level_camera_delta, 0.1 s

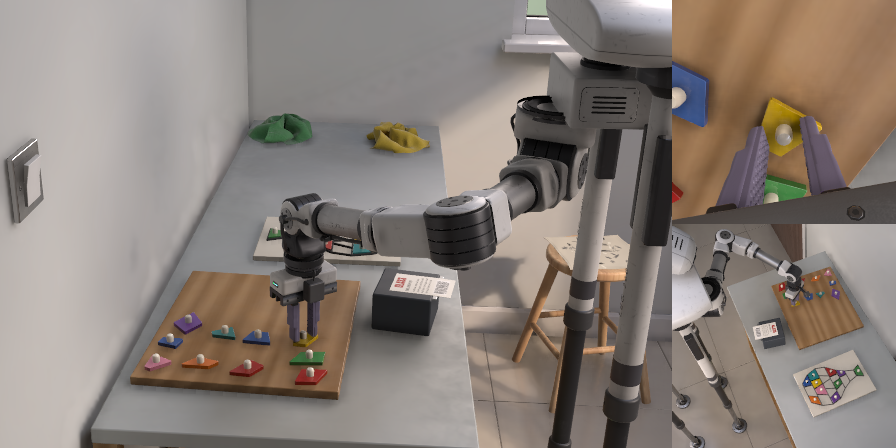R -46 815 1475, 0 100 0, 84 0 55, 26. Base. Camera 851, 1 38 92, 100 -2 0

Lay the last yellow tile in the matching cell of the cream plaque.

R500501500500500500480 B500500500
